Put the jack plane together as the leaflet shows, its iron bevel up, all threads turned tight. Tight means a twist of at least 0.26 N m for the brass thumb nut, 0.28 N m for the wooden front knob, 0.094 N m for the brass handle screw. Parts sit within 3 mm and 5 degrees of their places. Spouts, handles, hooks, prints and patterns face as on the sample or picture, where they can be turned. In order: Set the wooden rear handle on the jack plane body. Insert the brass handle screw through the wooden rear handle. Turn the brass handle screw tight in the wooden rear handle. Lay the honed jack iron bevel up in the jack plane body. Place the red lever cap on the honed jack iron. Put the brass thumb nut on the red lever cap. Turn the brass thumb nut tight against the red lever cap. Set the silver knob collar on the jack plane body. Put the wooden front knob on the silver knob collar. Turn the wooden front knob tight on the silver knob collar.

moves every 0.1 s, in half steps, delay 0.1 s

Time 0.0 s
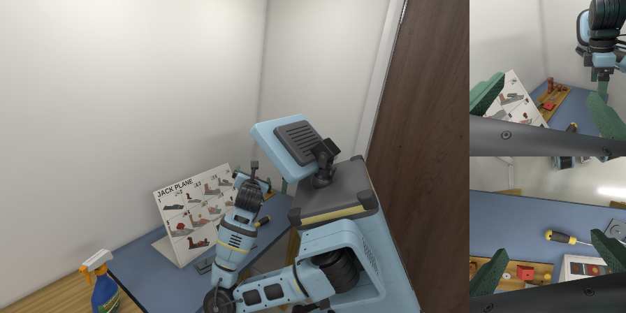C521 R567633515501600500466501406110e588615579 L523597473514507599594532484110e500663389

hold
B501502500
B505507499
B510513497
B515520496
B519525495
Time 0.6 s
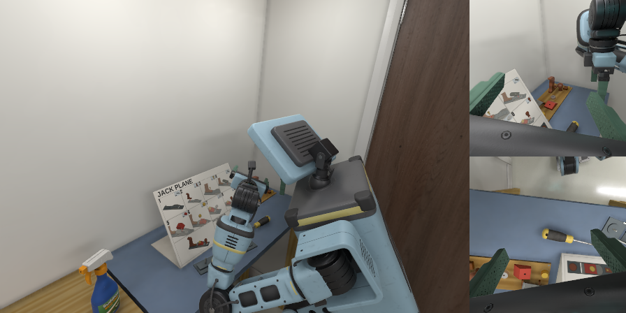C521 R564633513501600500465500406110e586615577 L520597471515507599593532484110e497663388

B522529494
B524532494
B525533494
B525533493
B524531493
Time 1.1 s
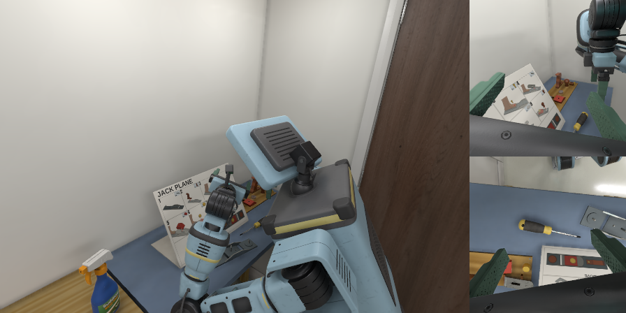C521 R547633502501600500463501407110e572615566 L502597461517507598593532482110e479663379

B522529494
B519525495
B515520496
B510513498
B505507499
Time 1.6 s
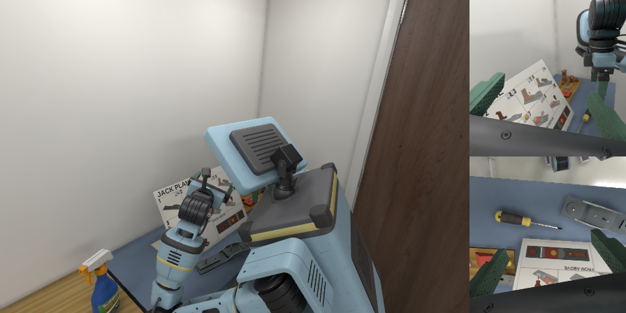C521 R534633494501600500461501408110e559615557 L488597454519507598593531480110e462663372

hold
hold
hold
hold
hold
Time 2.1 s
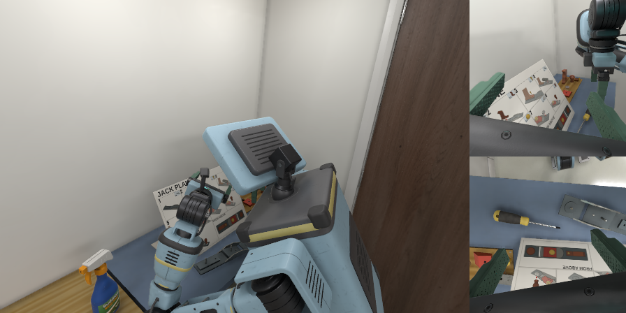C521 R533633494501600500461501408110e558615556 L487597453519507598593532480110e460663371

E509497
E531487
E557476
E572470
E565474
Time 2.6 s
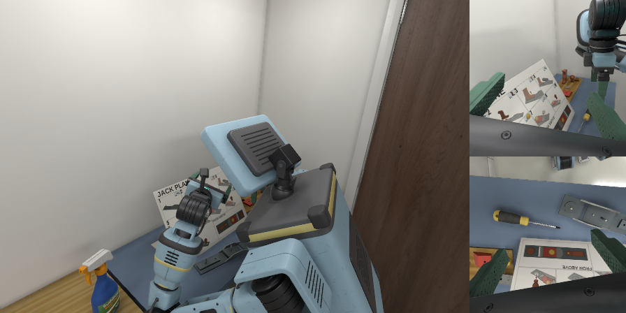C521 R533633494501600500461501408110e558615556 L487597453519507598593532480110e460663371

hold
hold
hold
hold
hold
hold
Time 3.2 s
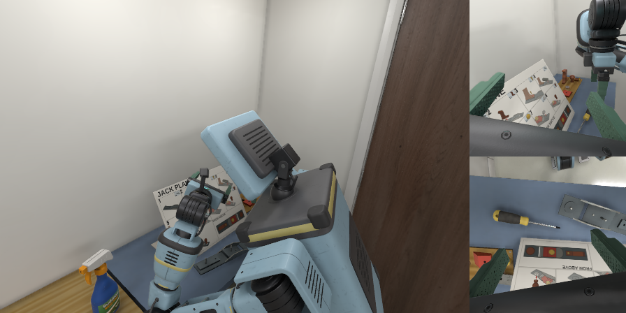C521 R533633494501600500461501408110e557615556 L487597453519507598593532480110e460663371

hold
R500498500 L500498500
R500490500e504486500 L500488500e495484491
R500476500e509472500 L502476499e496468484
R500462500501500502500e508460498 L504464498501500502500e499456480
R502454499e507454496 L502452499e498446483
R502446499e504450495 L502444499e495436487
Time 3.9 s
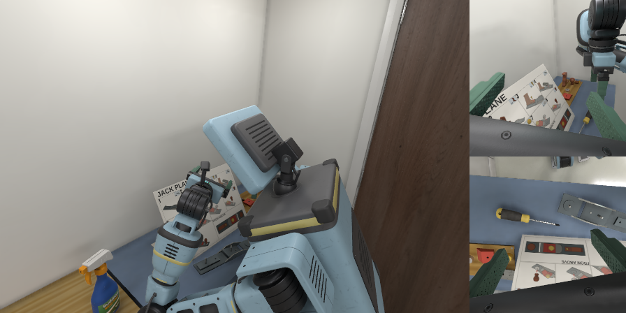C521 R533626494500600501461501408110e559609556 L488590453519507598592532480110e459657369

R500446500500500500500e504452495 L502446499e498440488
R500454500501500502500e509456495 L502454499501500502500e504448487
R502458499e512456496 L500458500e508454485
R502458499e512456496 L502458499e508452485
R500462500e513460495 L502462499e510454484
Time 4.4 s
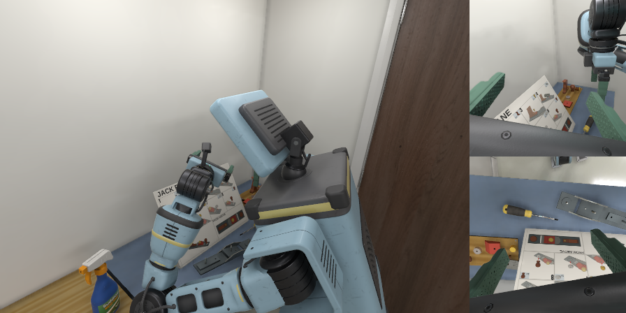C521 R534612493499600501461501408110e561596555 L488576453519506598592533480110e459641365

R500462500e513462495 L502460499e512456485
R500458500e514458493 L500458500e514452484
R500460500501500502500e517458493 L500460500e517452480
R500462500e519460493 L500462500e518452477
R500464500e520460492 L500464500e519454476
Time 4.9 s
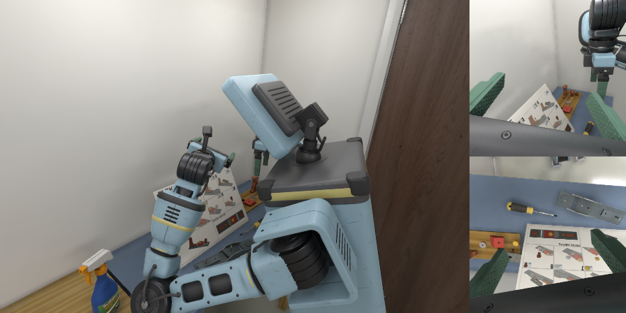C521 R534601493499600501461501408110e564584553 L489564453519506598592533480110e463628360

R500466500499500498500e521462489 L498468501e524456476
R498476501e526468489 L494478501e530462471
R496490502499500498500e524478490 L492492502499500498500e526474473
R496502502498500496500 L493506504498500496500e514492484
hold
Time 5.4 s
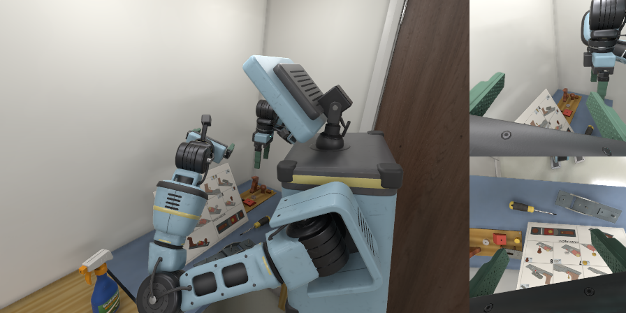C521 R533595494500600500461500408110e571575550 L488558453519507598592532479110e469616353

L498500501
hold
hold
R502490508501502502460
R502486521500504500460e526484507
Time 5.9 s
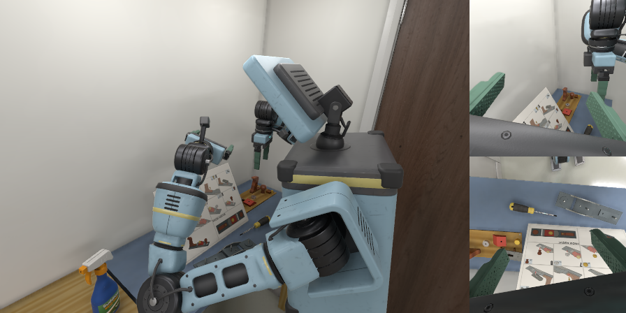C521 R533595494501600500461500408110e571575550 L487559453519507598593532479110e470617353

R505498545500514500460e560482512
R508516563498524501460e586490514
R510526571496530500461e593498510
R510532571496534500500e581508503
R507532571498536501500e572514501 L500496500500500500500
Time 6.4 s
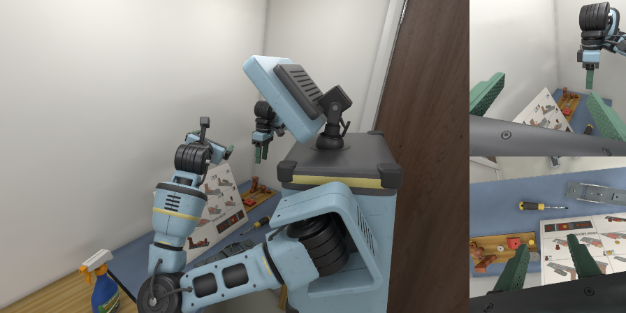C521 R535598509501600497443499418044e588573553 L487559453519507598593532479110e470617353

R506536569497534499500e564512498
R506536569497534499500
R509534570498536501500
R509534570497536499500 L502498499
R506534569497536499500
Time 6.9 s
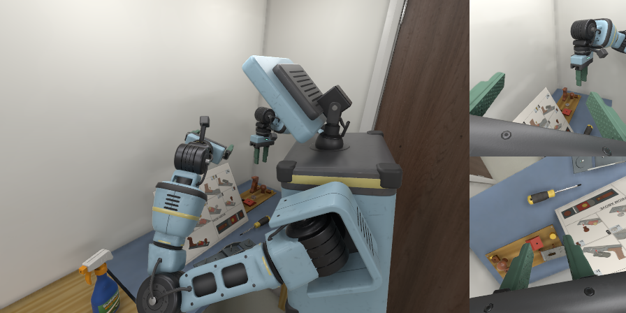C521 R537608528501600494419497441041e606576552 L487559453519507598593531479110e469617353

R506536567498534501500
R508536568498534501500
R509536570497534499500
R506536569496534500500
R506536569496536500500
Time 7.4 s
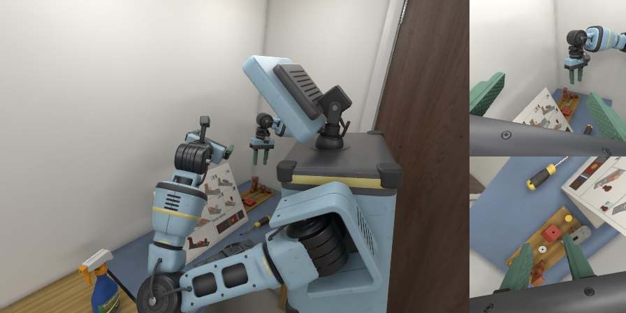C521 R539618547499600491404496471041e615577550 L487559453519507598593532479110e469617353

R506536569497536499500
R508538568497534499500
R508538568498534501500
R506536569498536501500
R506538569497536499500
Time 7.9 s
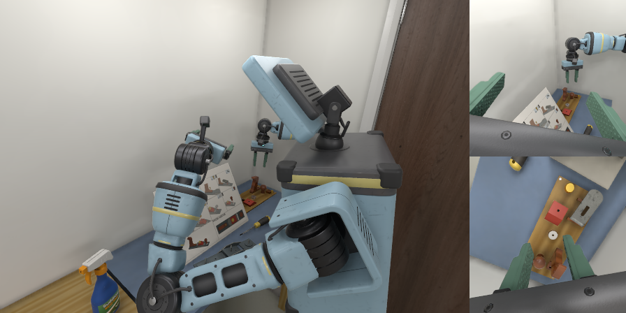C521 R541629566495599488400496505041e617578549 L487559453519507598593532479110e469617353

R506538567497534499500
R507538566497534499500
R506538567497534499500
R506540567497536499500
R506540567498534501500
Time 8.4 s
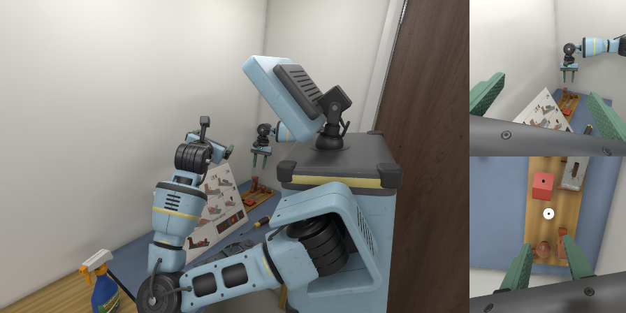C521 R543640585492599486408498538041e613581551 L487559453519507598593532479110e469617353

R507542566498534501500
R507542562499532498500
R504544555499526498500
R501538536500516500500
R498530514
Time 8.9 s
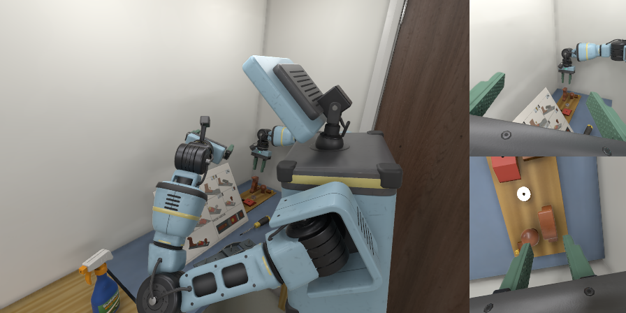C521 R545651601489598487422500563041e603585552 L487559453519507598593532479110e469617353

R500516504
R498504501500500500500
hold
hold
R498512496500500500492
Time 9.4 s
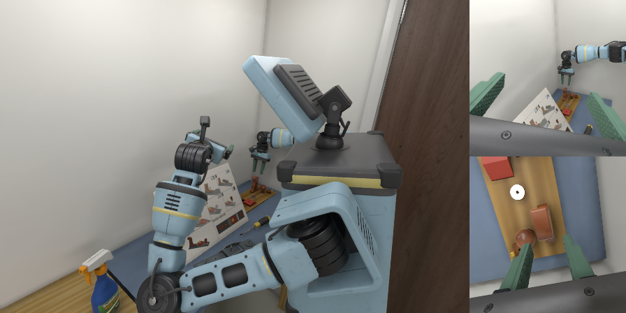C521 R544654602488598487423500564041e600587552 L487559453519507598593532479110e469617353

R495524491
R493536486500502500500
R492542484
R492542489
R494538492
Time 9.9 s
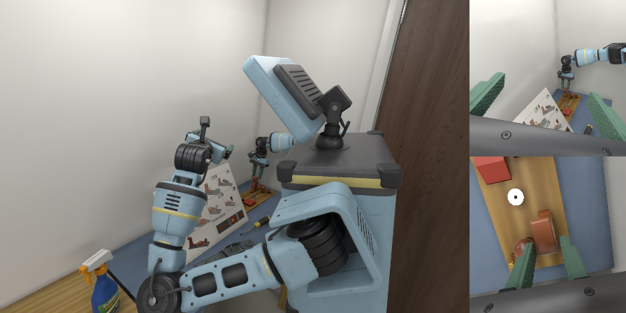C521 R543663599488598487424500565033e600589552 L487559453519507598593532479110e469617353

R495534496
R498532496
R498528496
R497524495
R496514497
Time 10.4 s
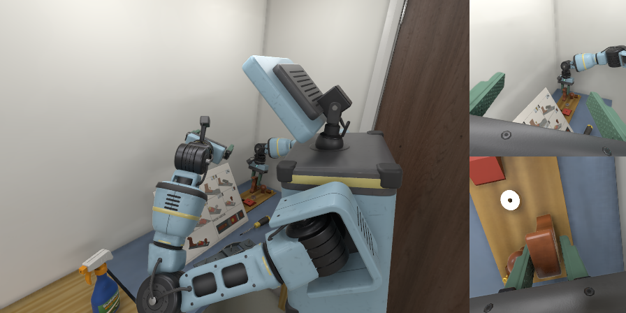C521 R542672598488598487424500565033e598593552 L487559453519507598593532479110e469617353

hold
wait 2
R501498502500500500479
R501498502498500501500
hold
hold
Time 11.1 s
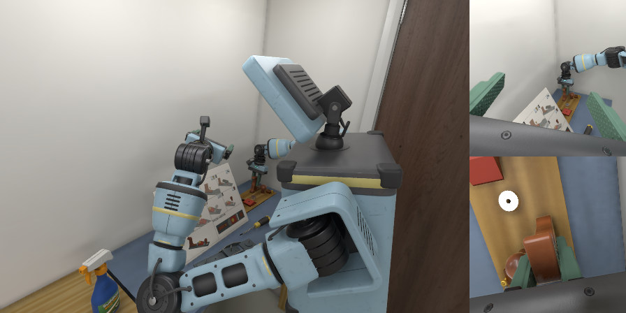C521 R542673598488598487424500565023e597594552 L487559453519507598593532479110e469617353

hold
hold
R500486500
R500468500e508480503
R501456502
R501452497
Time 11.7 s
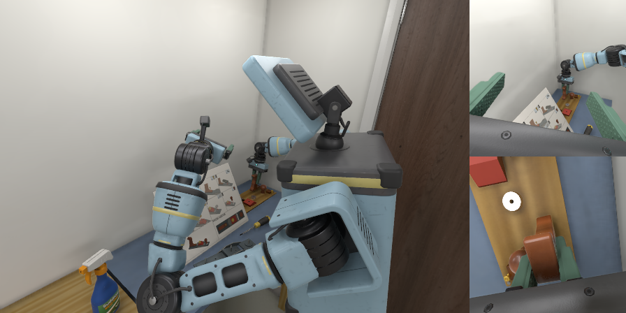C521 R542668598488598486424500565023e598592552 L487559453519507598593532479110e469617353

R503450480
R503446462
R501458432500502500500
R495470408500504500500
R489480397498504501500
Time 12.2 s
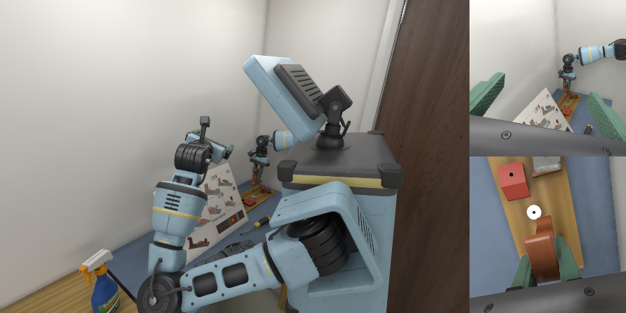C521 R542656587488598487425499566023e608585551 L487559453519507598593532479110e470617353

R485486393498504501500
R483490394498506501500
R483492394497506499500
R483494394499504498500
R482494392500504500500
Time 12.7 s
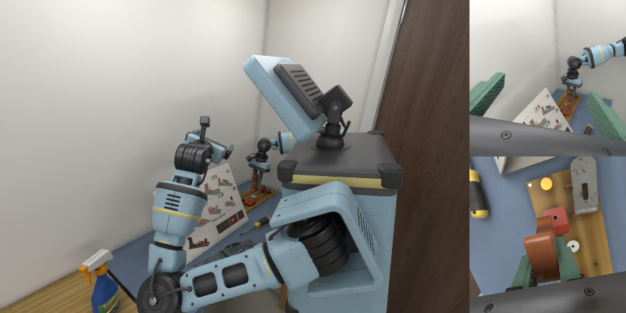C521 R538652557488599488428500569023e617580549 L487559453519507598593532479110e470617353

R480494393498504501500
R481496395498504501500
R481498395500506500500
R479498394
R477498395500504500500e449520511
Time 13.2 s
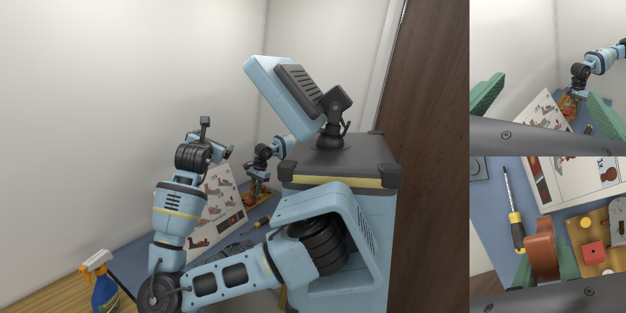C521 R533651528487599489431499572023e614582550 L487559453519507598593532479110e470617353

R477498395497506499500e439524509
R477498395499506498500e430530509
R479500394500504500500e416532503
R477500395500504500500
R477500395500506500500
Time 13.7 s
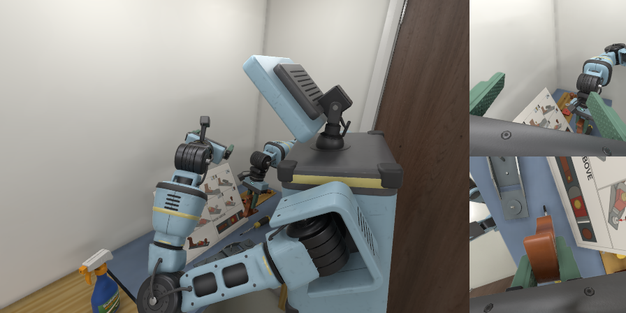C521 R526651499487599490434499575023e596590552 L487559453519507598593531479110e470617353

R474500394500506500500
R475502396
R474502394497504499500e382536455
R473502397499506498500e383530444
R467502398500506500500e386530433
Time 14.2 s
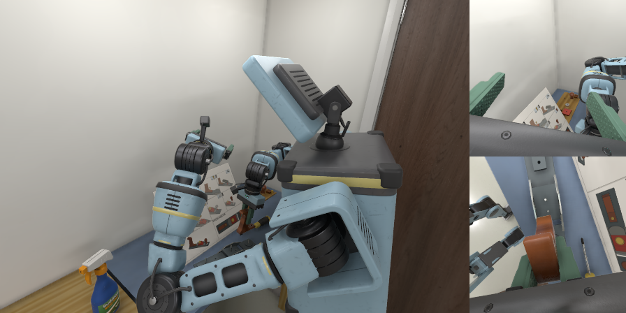C521 R519652470487599490438500578023e565601545 L487559453519507598593532479110e469617353

R466504400
R464504408500504500500
R464504422
R466504448
R471504475
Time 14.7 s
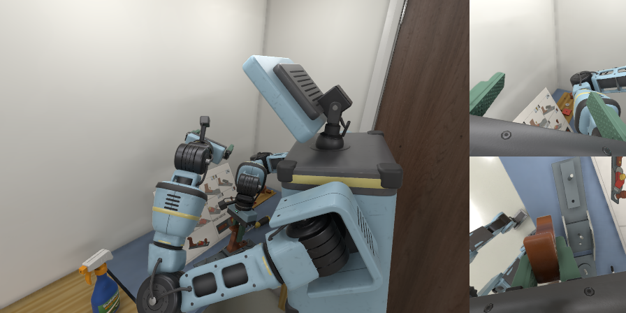C521 R509653445487599491441499580023e538608525 L487559453519507598593532479110e469617353

R482502491
hold
hold
hold
hold
R486508503
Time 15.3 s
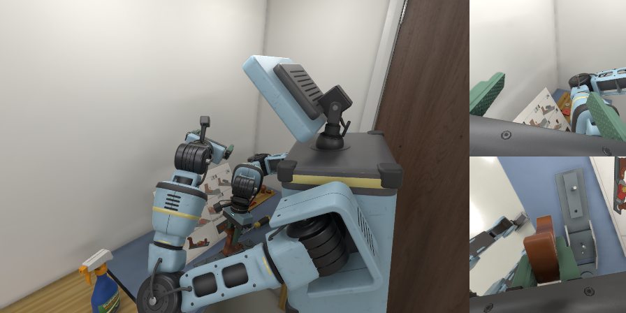C521 R506653443487599491441499580023e535609521 L487559453519507598593532479110e469617353

R467516506
R450524508502502499500
R438528510
R431530511501500497500
R434528512
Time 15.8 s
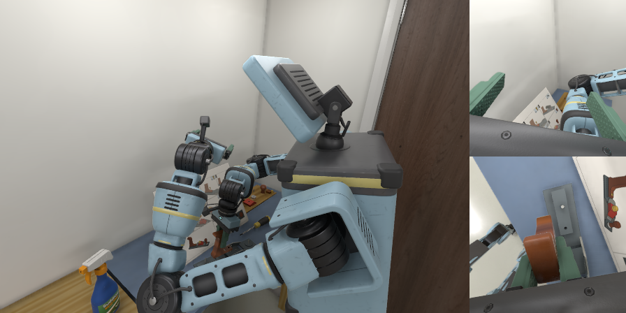C521 R494659446488599492441499581023e533610519 L487559453519507598593532479110e469617353

R446522510
R464516505
R481508503
hold
hold
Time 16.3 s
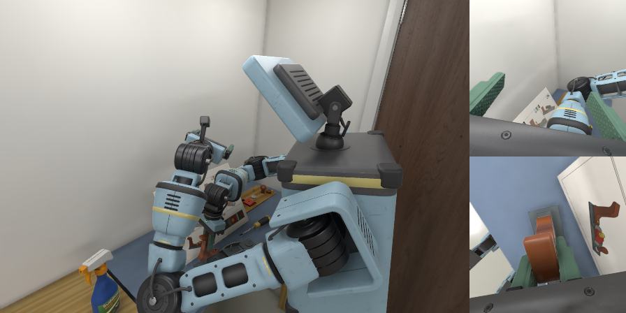C521 R483664447489599492441500581023e531610516 L487559453519507598593532479110e469617353

hold
R501504497502498499500
R502508495501498497500
R501508497
R502508499
R500510500
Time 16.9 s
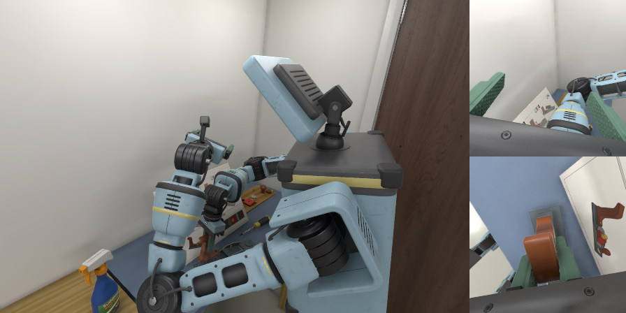C521 R483665447490599492440500580023e531611515 L487559453519507598593532479110e469617353

R500510500
R500506500
hold
hold
hold
R500510500
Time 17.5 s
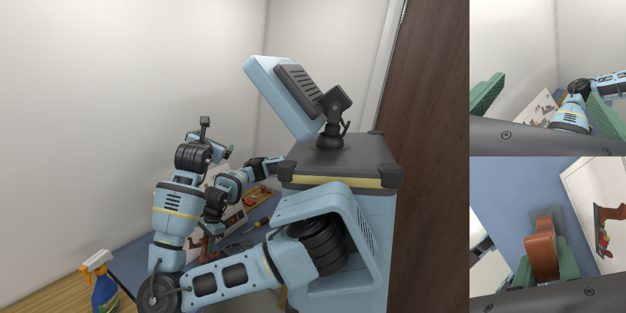C521 R483667447490599492440500580023e531612515 L487559453519507598593532479110e469617353

R500520500
R500524500
R500522500
hold
R500508500
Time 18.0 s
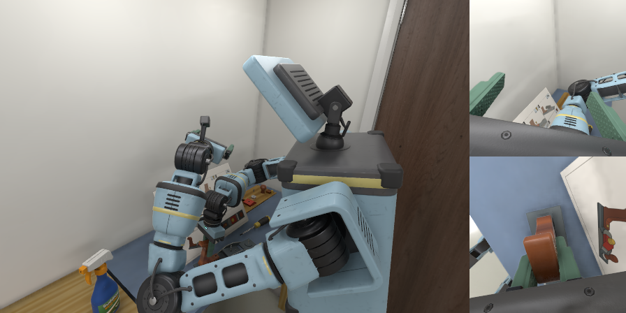C521 R484671447490599492440500580023e532614515 L487559453519507598593532479110e470617353

hold
hold
R500500500502500499510 L499500498500500500460
R500494500502500499509 L499500498500500500460
R503486501 L500498500500500500460
R504476503 L501498502500500500460
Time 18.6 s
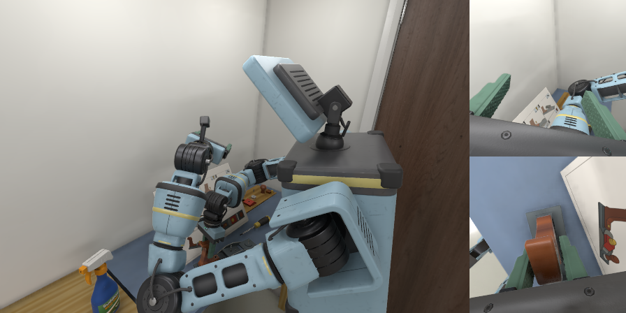C521 R484671447490599492440500580032e532614515 L487559453519507598593531479088e470617353

R505464504 L501500502500500500460
R505456506 L500500500500500500460
R507454505 L499500498500500500460
R510454506 L500500500500500500469
R524458512
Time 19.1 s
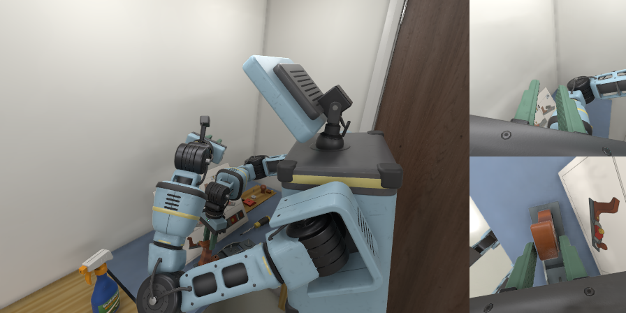C521 R485661448490599492440500580032e531609517 L487559453519507598593531479016e469617353

R542468525502498499500
R558480546501494497500
R566492567503492496500 L500500500
R569500577503492496500
R568502582503492496500e578480568
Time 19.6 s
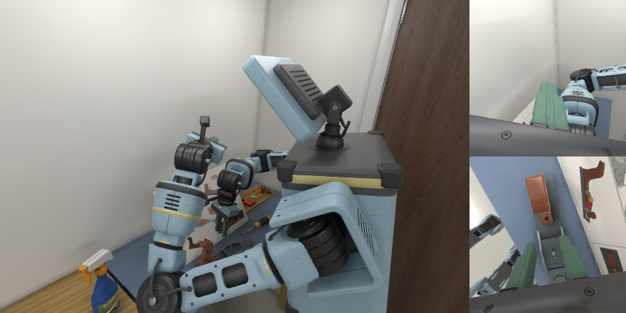C521 R497654458491599493437499578032e540605528 L487559453519507598593531479000e469617353

R564502584504490495500
R560504586504490495500
R559506587503490496500 L498502496
R560504589503490496500 L498510492497500504500
R558504589505490497500 L498540488495500512500
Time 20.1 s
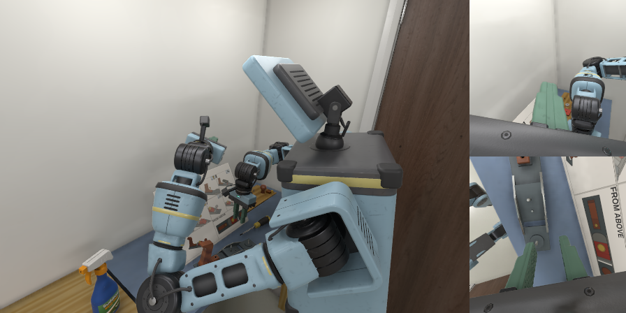C521 R515654481494600496431499572032e564600545 L487559453519507598593532479000e469617353

R555506589505492497500 L497570481492502520500
R553508589504492495500 L495590478490502528500
R552506590504490495500 L495598478489502531500
R552506592505490497500 L495604478487504532500
R552506592504490498500 L493604479487504532500
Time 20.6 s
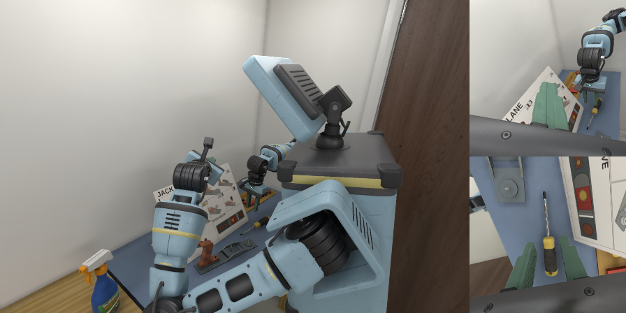C521 R531656506497600499424499565032e593592552 L486578448518518597584548475000e474623340

R551506593503492496500 L493602479488504533500
R550506596504492495500 L495604478488504533500
R547506595505490497500 L493602479487502532500
R547506595505490497500 L493602479485502532500
R547508595505490497500 L492602477485502532500
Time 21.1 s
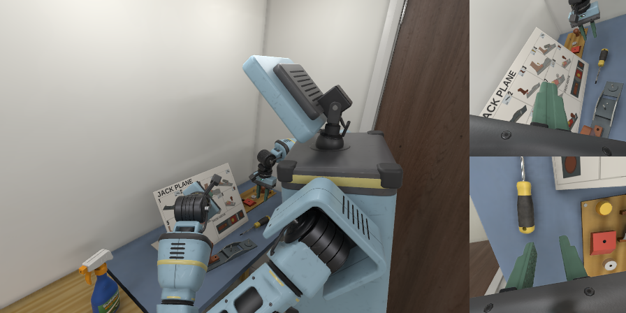C521 R545657532500600502419499558032e616582550 L484607442513534593565568466000e483629325

R544508594504490498500 L492602477487502532500
R544508597504490495500 L493602479487504532500
R544508597504490495500 L492602480487504532500
R539508597505490497500e519498493 L492602480487502532500
R538510600505492497500 L492600480487502532500
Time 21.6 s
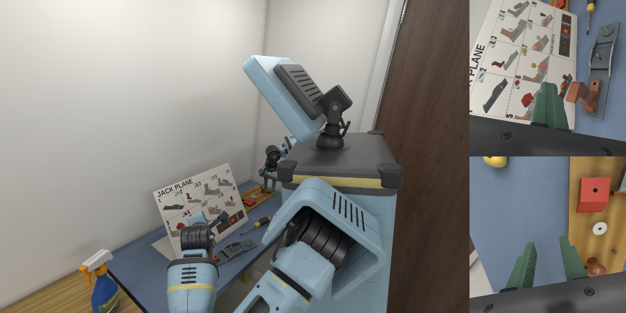C521 R557659559503600506414499550032e626576546 L482635436503548588541580456000e492631315

R534510600504490498500 L492600480487502532500
R533514598504490495500 L491600482487502532500
R525514591504492495500 L493590486490502528500
R516518579504494498500 L494580492491502523500
R506520555 L495560498493500513500
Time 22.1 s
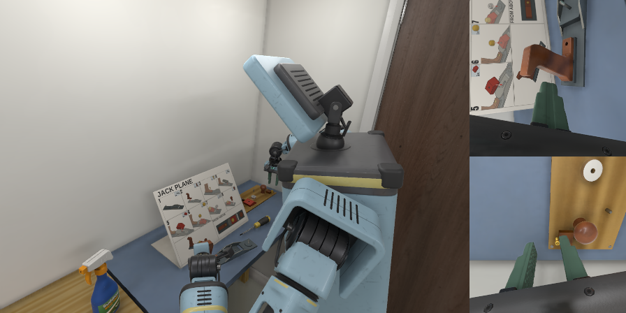C521 R567663585505599509410500543032e625578546 L480662431489556582515583446000e501635310

R500520531 L496538505497500504500
R498514513 L498516505
L499504503500500500500
hold
hold
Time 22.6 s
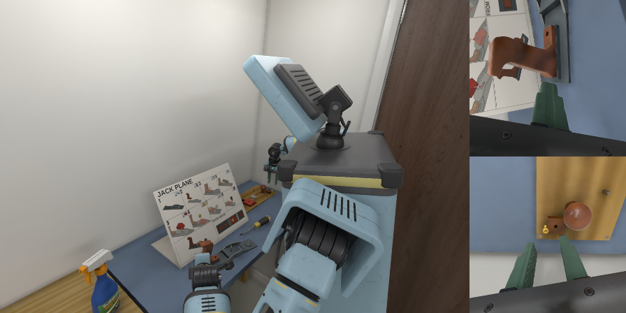C521 R567667594505599510409500542032e621580548 L479672432486557581510582444000e503638312

R502516499501500497489 L497512506
R504534500503500496500 L493524513
R503544501 L494530514498500501500
R504544503502500499500 L495530516
R504538503 L496526513
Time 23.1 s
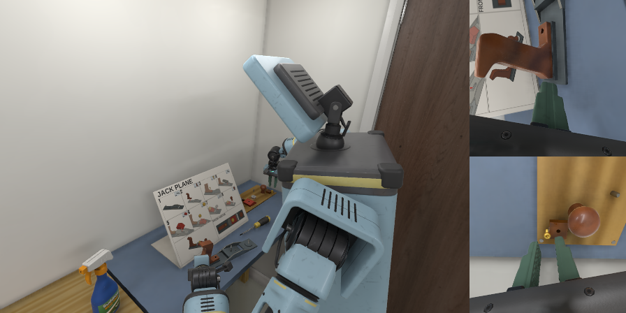C521 R568673594506599511409501542021e619582549 L478676434486558580510582443000e503640315

R501530502 L498520510
R501516502 L500514504
L501512502
L500506500
hold
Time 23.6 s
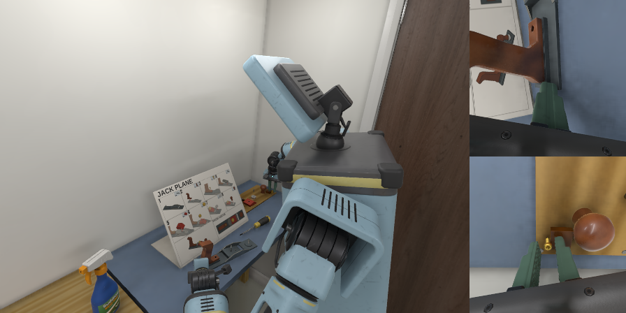C521 R568679594506599512409501542021e617584549 L477681436486558580510582443000e504642318

hold
R501502502
R499504503502500499500
hold
hold
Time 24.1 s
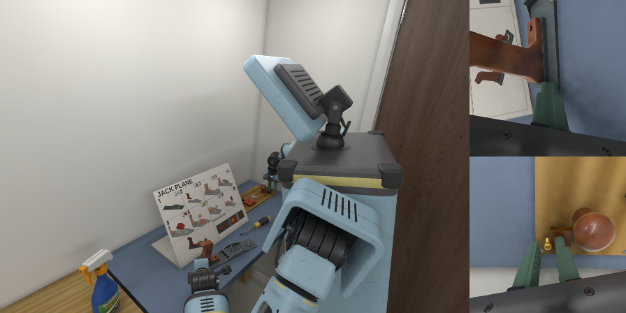C521 R568680595507599513409501542021e617584549 L477681436486558580510582443000e504642318

hold
R500500500499500498480 L500502500
L500504500
R500500500
L500504500
L500504500500500500500
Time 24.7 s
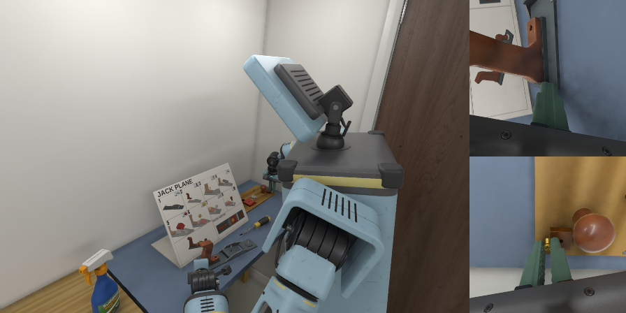C521 R568680594507599512409502542009e616584549 L477682436486558580510582443000e504642318

hold
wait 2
R500484500
R499468498500498500500
R500460487501494502500 L500506500
R497462472500490500500
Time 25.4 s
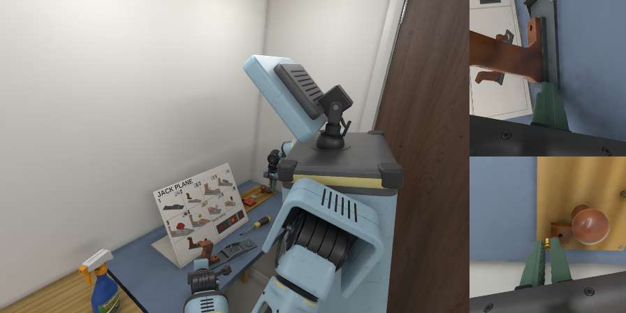C521 R568675594507599513409502540009e618583549 L477682436485557581510582444000e504642317

R487474453498480501500
R472486438498470501500
R468494433499466498500
R468496433499464498500
R466496434498464501500
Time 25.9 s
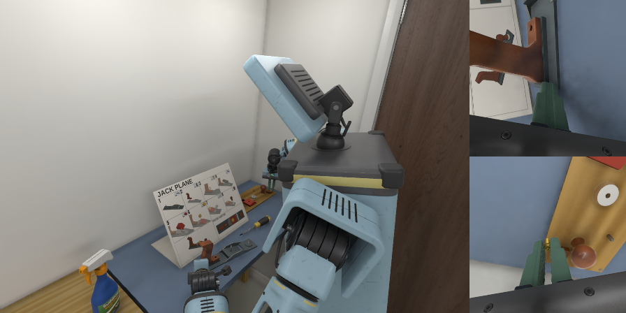C521 R563670579504599514401502517009e623579547 L477682436485557581510582444000e504642317

R467496436498464501500
R466498434499464498500
R466498434499464498500
R466498434500464500500
R464498435498464501500
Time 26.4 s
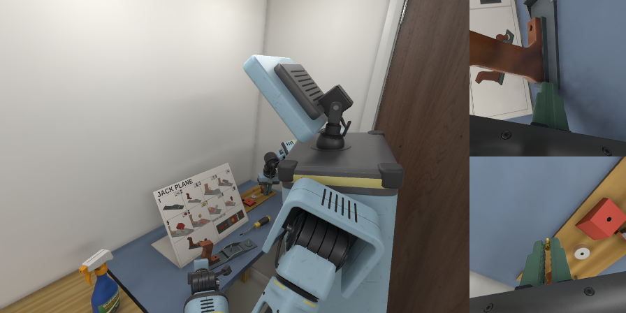C521 R554669561500599514402503482009e622580548 L477682436485557581510582444000e504642317

R464498435497466499500
R464500435499466498500
R464500435500464500500
R467500436500464500500
R464498435498464501500
